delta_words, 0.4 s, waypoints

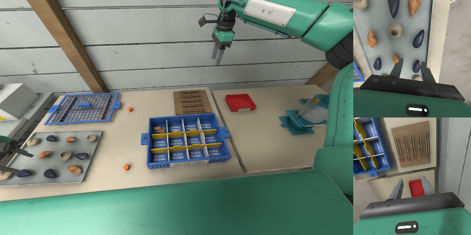R 189 274 570, 0 100 1, -10 -1 100, 50. L -606 471 144, 1 100 1, -16 1 -99, 48. Base. Camera 577, 0 79 61, 100 0 0

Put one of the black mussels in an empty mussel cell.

R right 1 L left 61 down 27 near 23 ccw 1 tipleft 1 B500500500
